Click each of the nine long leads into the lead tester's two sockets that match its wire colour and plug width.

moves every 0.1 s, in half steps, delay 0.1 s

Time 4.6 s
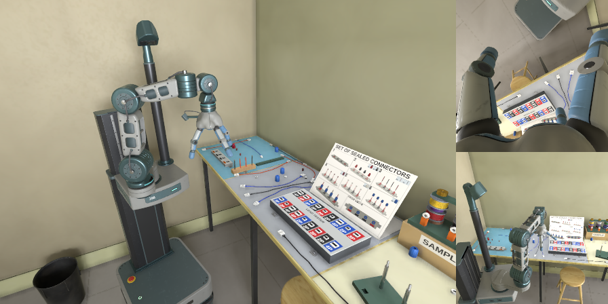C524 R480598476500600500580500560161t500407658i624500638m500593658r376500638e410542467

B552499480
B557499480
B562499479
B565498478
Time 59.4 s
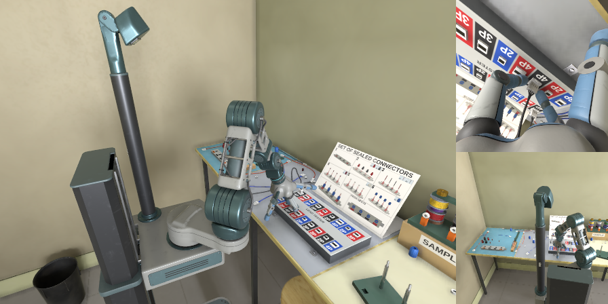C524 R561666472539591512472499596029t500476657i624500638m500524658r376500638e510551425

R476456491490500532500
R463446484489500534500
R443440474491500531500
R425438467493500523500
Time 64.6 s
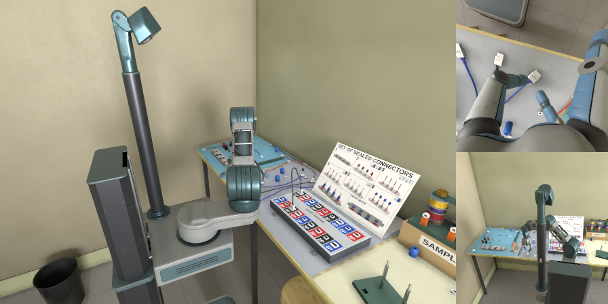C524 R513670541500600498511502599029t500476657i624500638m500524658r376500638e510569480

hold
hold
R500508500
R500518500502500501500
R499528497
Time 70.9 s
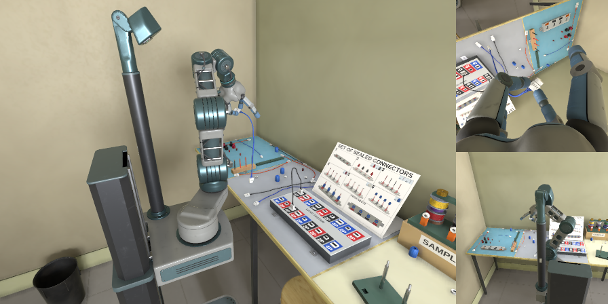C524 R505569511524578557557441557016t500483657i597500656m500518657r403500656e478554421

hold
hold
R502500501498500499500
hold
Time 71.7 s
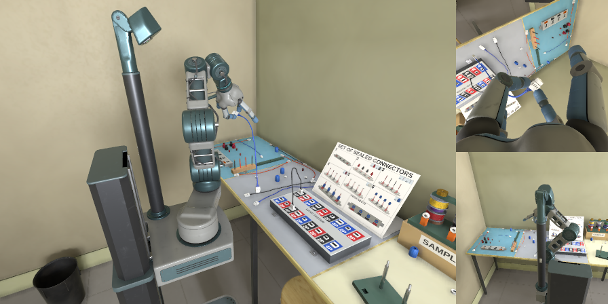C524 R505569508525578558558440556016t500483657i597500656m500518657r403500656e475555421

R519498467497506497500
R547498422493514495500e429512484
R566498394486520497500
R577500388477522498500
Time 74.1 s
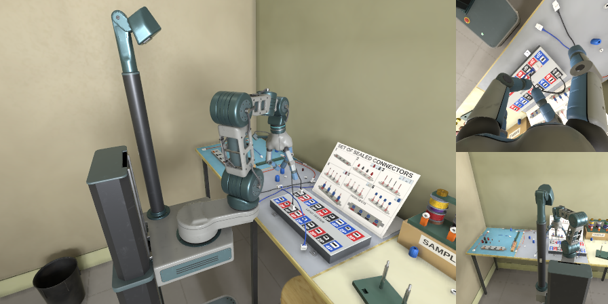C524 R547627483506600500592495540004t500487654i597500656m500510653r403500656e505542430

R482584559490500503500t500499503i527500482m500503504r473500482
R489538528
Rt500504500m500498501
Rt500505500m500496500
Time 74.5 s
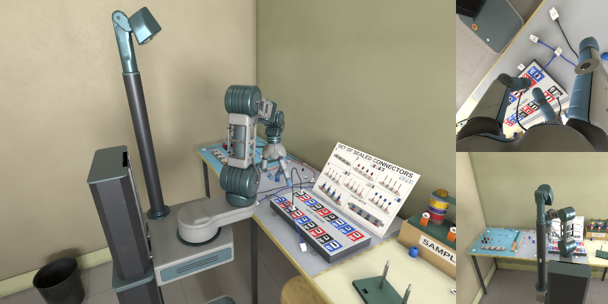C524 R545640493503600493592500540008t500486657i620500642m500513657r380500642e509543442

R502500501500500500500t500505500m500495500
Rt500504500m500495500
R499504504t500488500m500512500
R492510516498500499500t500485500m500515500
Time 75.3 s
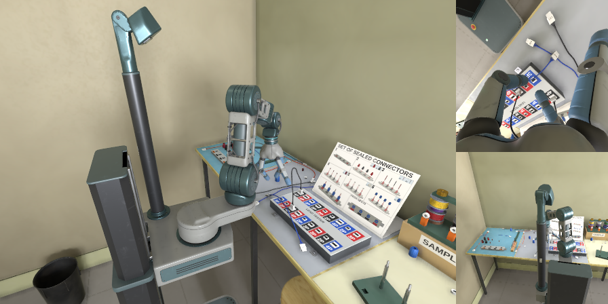C524 R542644500504599490591500541028t500476657i624500638m500523657r376500638e510544453

R487568562493496495500
R500576549495498496500
R509574531497498497500
R514562520
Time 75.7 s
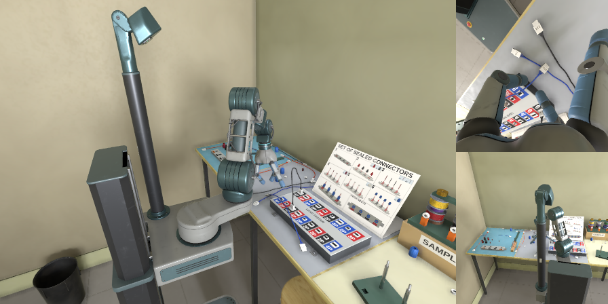C524 R540659511507599485590500543029t500476657i624500638m500524658r376500638e513551471

R512546513499500497500
R508530507
R505516504
R504506501
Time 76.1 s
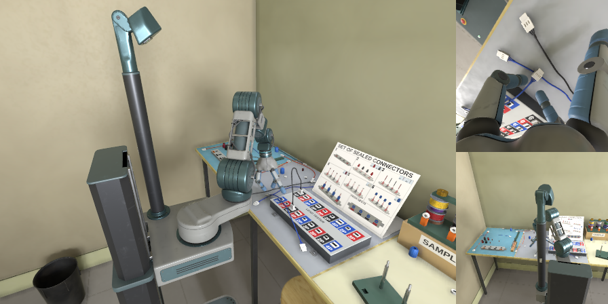C524 R542668514508598484590500543029t500476657i624500638m500524658r376500638e515555477

hold
R500500500
hold
hold
R500508500498500499500
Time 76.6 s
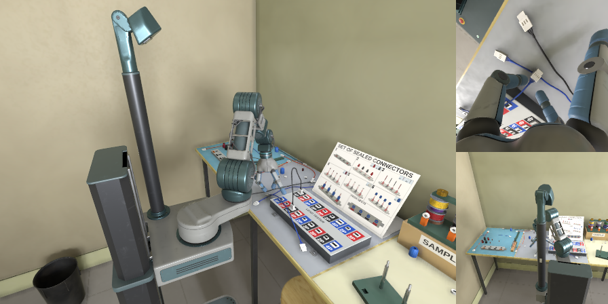C524 R543669514508598484590499543029t500476657i624500638m500524658r376500638e515555477

R500516500
R499526502498498499500
R500530500498498499500
R500528500498498499500
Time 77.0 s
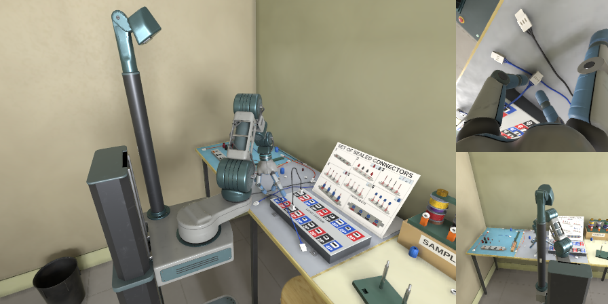C524 R543674514509598483590500544029t500476657i624500638m500524658r376500638e516557481

R500524500
R500518500
R500512500
hold
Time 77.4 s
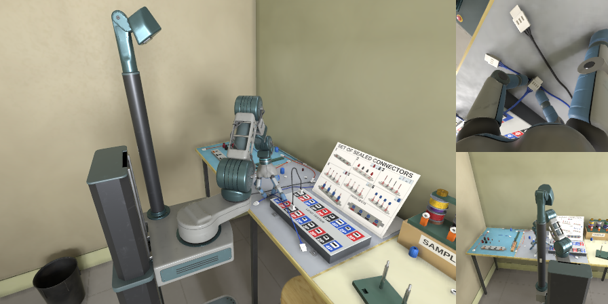C524 R543678514509598482590500545029t500476657i624500638m500524658r376500638e517560483

hold
Rt500505500m500495500
hold
Rt500505500m500495500
Rt500505500m500495500
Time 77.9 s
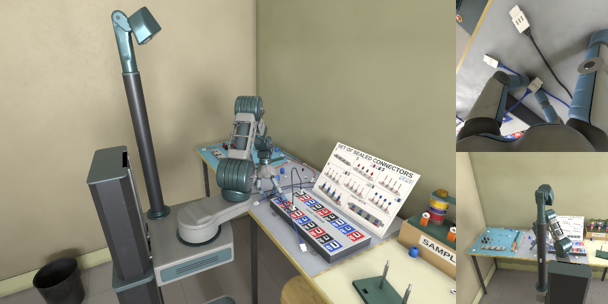C524 R543678514509598482590500545021t500480658i624500638m500520658r376500638e517560483

Rt500503500m500497500
Rt500503498m500495497
Rt500508496i497500503m500488494r503500503
Rt500510496i493500506m500485493r507500506
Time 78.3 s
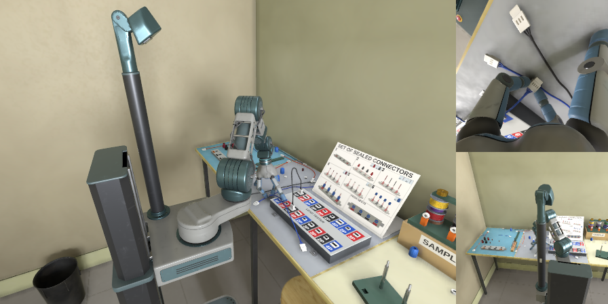C524 R543678514509598482590500545018t500482658i624500638m500519658r376500638e517560483

Rt500509496i493500506r507500506
Ri493500506r507500506
R501502498i493500505r507500505
Ri493500505r507500505
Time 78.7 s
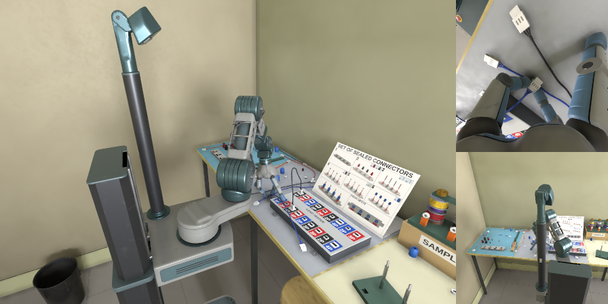C524 R543678514509598483590500545016t500483657i619500643m500518658r382500644e517559483

hold
Ri493500505r507500505
R498498499
R499490497
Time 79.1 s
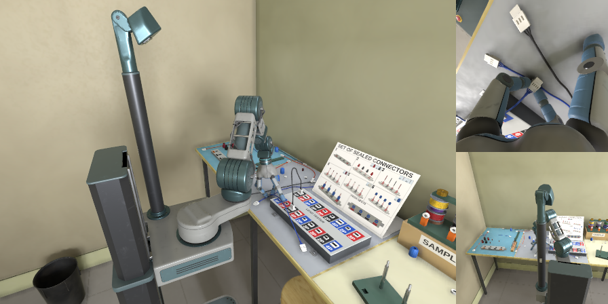C524 R543677514509598483590500544016t500483657i617500644m500518658r383500644e517559483

R497476490500502500500i493500505r507500505
R497458486502504501500i493500505r507500505
R499452470i493500505r507500505
R502460445497504501500i493500504r507500504
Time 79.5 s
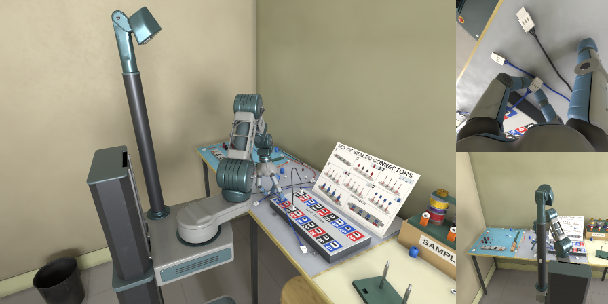C524 R542671512509598484590499543016t500483657i608500650m500518658r391500650e515554476

R505476436496504500500
R507488443496504499500
R504502461i497500502r503500502
R503514482i496500502r504500502
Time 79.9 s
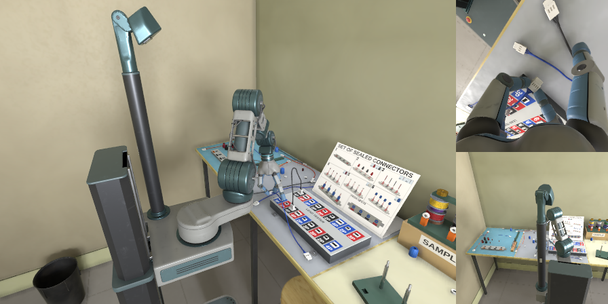C524 R543667500509598482591500541016t500483657i602500654m500518658r397500653e515550468

R501516496
Ri499500500r501500500
R500502500i499500500r502500500
Ri498500501r502500501
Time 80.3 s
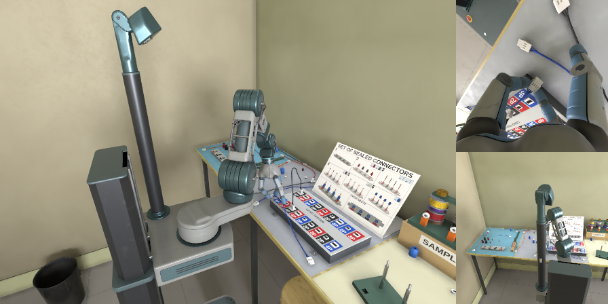C524 R543669499509598481591500541016t500483657i599500655m500518658r400500655e516551469

hold
hold
Rm500487494
R500504500t500506497m500489495
R500508500t500505498i502500499m500491496r498500499
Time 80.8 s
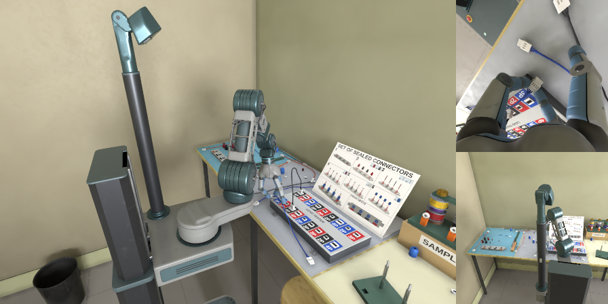C524 R543669498509598481591500541016t500483657i597500656m500518658r402500656e516551469

R500510500t500504498i505500497m500492496r495500497
R498510499i508500496m500493497r493500496
R500510500t500504499i509500495r492500495
R500510500i509500495m500494498r492500495
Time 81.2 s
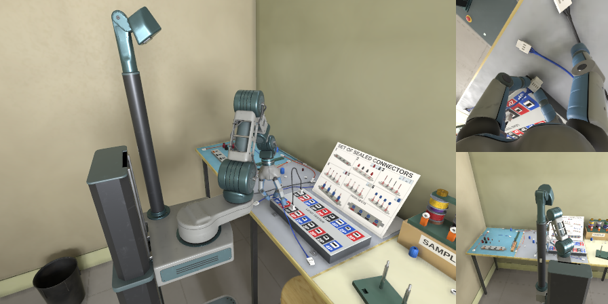C524 R543671498509598481591500541017t500482658i604500653m500518658r396500652e516552471

R500510500t500503499i508500495r492500496
R499512502i506500496r494500496
R499512502i505500497m500494498r495500497
R500512500i504500497r496500497
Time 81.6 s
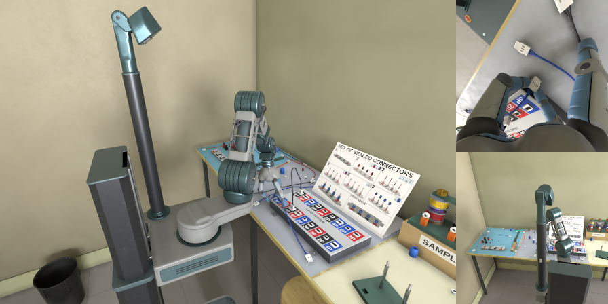C524 R543674499508598481591500541017t500482658i612500648m500519658r387500647e517553472

R501512498r494500495
R501510498i502500498
R501506498
Rr498500498
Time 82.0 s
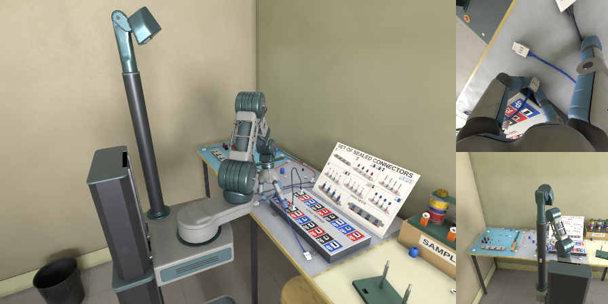C524 R543676499508598481591500541017t500482658i615500645m500519659r382500643e517554474

R500502500i501500499
hold
hold
hold
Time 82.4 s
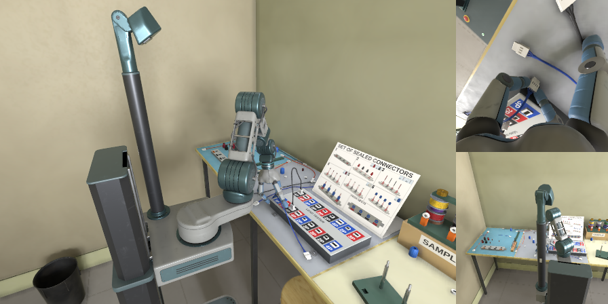C524 R543676499509598481591500541017t500482658i616500644m500519659r381500642e517554474

R499494502t500505498i501500500m500492496r499500499
R499486504t500512494i499500501m500481490r501500500
R498470506507500505500t500520489i495500504m500470481r503500502
R499452502514500508500t500524485i493500505m500464475r507500505
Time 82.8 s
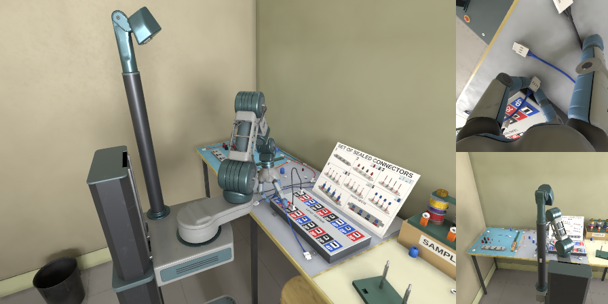C524 R543673500507598483591500541015t500484657i615500646m500518658r382500643e517552471

R505438482522500510500i493500505r507500505
R509426465525500512500i493500505r507500505
R512414445518500509500i493500504r507500505
R515404433509500505500r507500505
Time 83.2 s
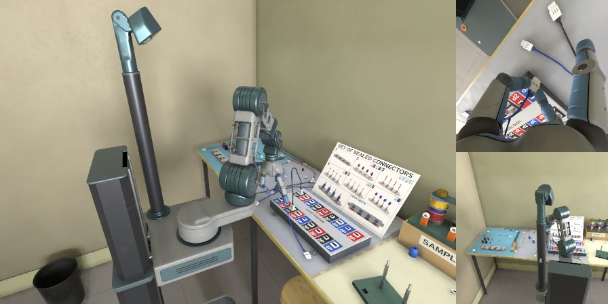C524 R544657493501600498591500541014t500484657i607500651m500518658r390500649e514545449

R518402425503504503500r507500504
R523404417499508502500i496500502r507500504
R530410409497514501500i495500503e467498406
R537418407497520501500i495500502r505500503
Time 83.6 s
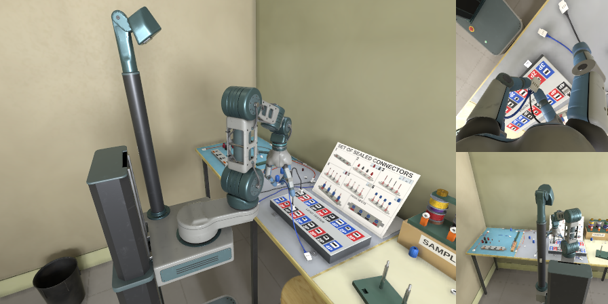C524 R549637476500600500593500536014t500484657i602500654m500518658r397500653e506542426

R545426404499528502500
R550432401499534502500
R555430405498544499500i499500501r501500500
R561426412498552499500
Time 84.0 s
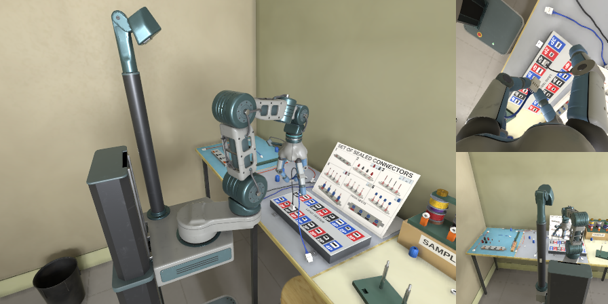C524 R559622456500600501599500512014t500485657i598500655m500518658r401500655e501543416

R565422424501562492500
R566418433505572482500i499500500r502500501
R559420441509578476500
R547426445512580475500
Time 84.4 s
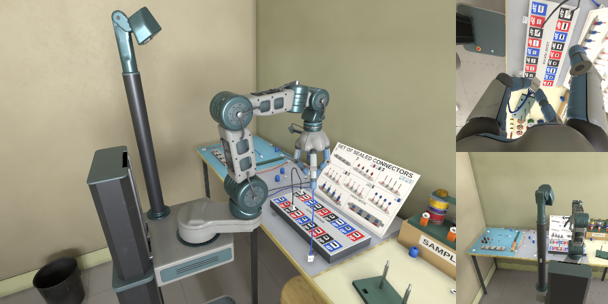C524 R572605441511599503592491463014t500485657i597500656m500518658r402500656e498543414

R525440445512578479500
R506454445513572483500
R491470445513562488500
R482482451510552491500
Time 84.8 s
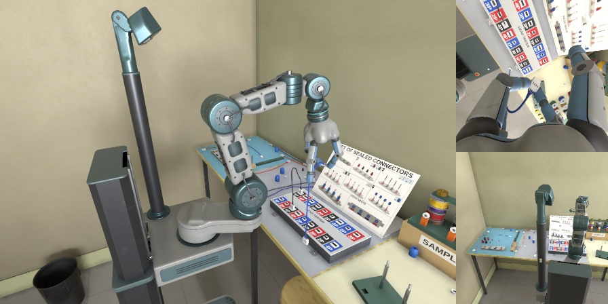C524 R575595430525597503560487421014t500485657i597500656m500518658r403500656e490545411

R483488459507540492500
R487492473505530491500
R494496483504516495500
R498498493501506498500
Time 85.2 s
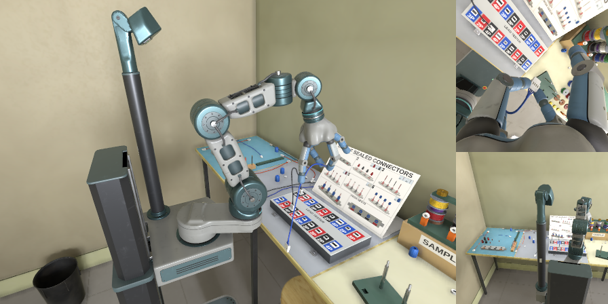C524 R572592423531595501539489409014t500485657i597500656m500518658r403500656e484547410

hold
hold
hold
hold
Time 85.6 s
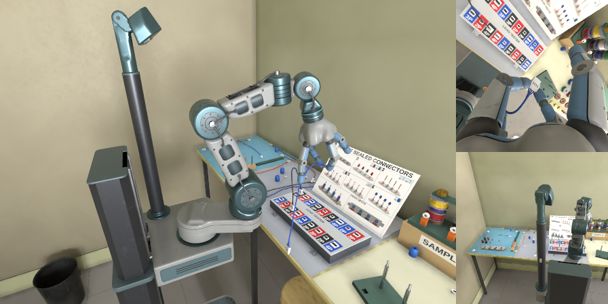C524 R572592423531595501539488409014t500485657i597500656m500518658r403500656e484547411

hold
hold
hold
hold
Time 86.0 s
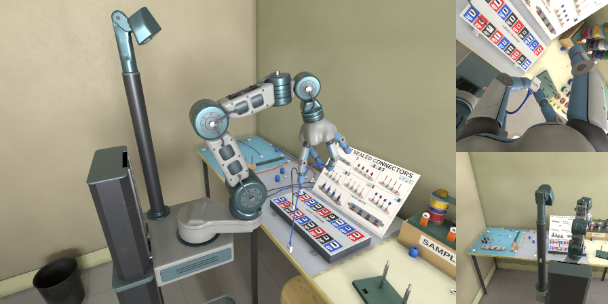C524 R572592423531595501539488409014t500485657i597500656m500518658r403500656e484547411

hold
hold
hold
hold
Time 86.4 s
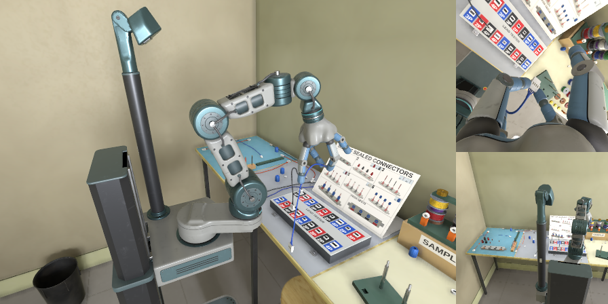C524 R572592423531595501539488409014t500485657i597500656m500518658r403500656e484547411

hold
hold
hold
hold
